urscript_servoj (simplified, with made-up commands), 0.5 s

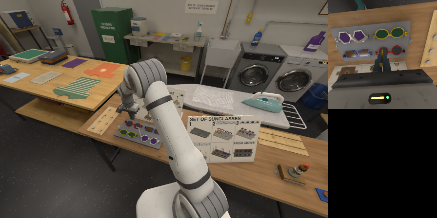R joints -21 42 90 0 48 53, 616 210 996, 0 -1 -100, 53 85 -1, 3. Torso joints 601. Base. Head -13 44. Camera 4 132 1637, 70 -16 -69, -22 -97 0
servoj([-0.3631, 0.7387, 1.5742, -0.0055, 0.8330, 0.9227])
rq_move(248)
set_torso([0.601])
set_base([0.000, 0.000, 0.0000])
set_head([-0.2260, 0.7674])

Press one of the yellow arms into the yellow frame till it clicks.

servoj([-0.4974, 0.8920, 1.3094, 0.0091, 0.9413, 1.0388])
rq_move(255)
set_base([0.000, 0.000, -0.0002])
